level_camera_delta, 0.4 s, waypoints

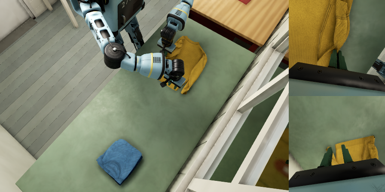R 137 1042 479, 0 100 2, -79 -1 61, 30. L 109 1128 759, -2 100 2, -79 -3 61, 4. Base. Camera 1180, -3 93 37, 100 3 0

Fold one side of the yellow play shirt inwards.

R500500500 L527495480507500509496 B500500500
